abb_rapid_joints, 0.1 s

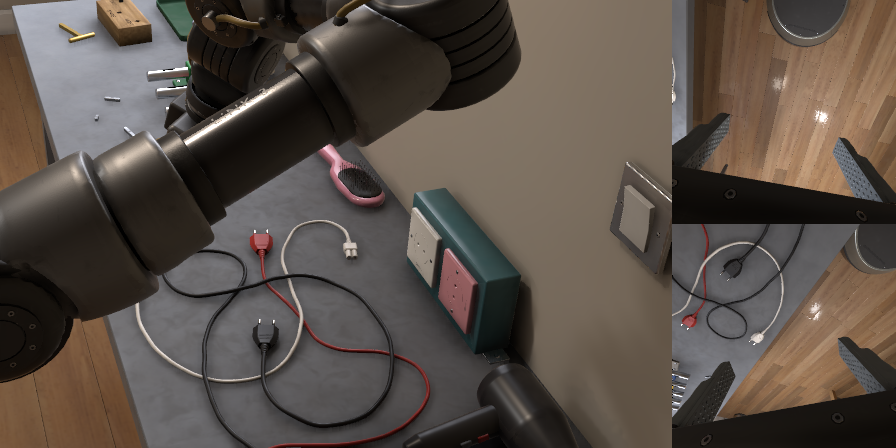R joints 2 113 -3 124 -56 17 87, 399 -483 1095, 27 18 -95, -69 72 -6, 110. L joints 140 -11 -113 84 -62 52 -172, 453 -62 1230, 0 0 -100, 0 100 0, 110. Torso joints 770. Camera -533 -264 1699, 76 -32 -56, -36 -93 5
T_ROB_R: MoveAbsJ [1.8,113.5,-2.5,124.1,-56.1,17.2,87.2], vmax, fine, tool0;
T_ROB_R: g_MoveTo 110.0;
T_ROB_L: MoveAbsJ [140.1,-10.5,-112.6,83.8,-61.6,52.3,-172.3], vmax, fine, tool0;
T_ROB_L: g_MoveTo 110.0;
Set_torso [769.6];

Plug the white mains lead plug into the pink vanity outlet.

T_ROB_R: MoveAbsJ [2.8,106.8,-3.8,122.6,-52.7,11.9,68.6], vmax, fine, tool0;
T_ROB_L: MoveAbsJ [140.1,-10.6,-112.6,83.7,-61.6,52.3,-172.3], vmax, fine, tool0;
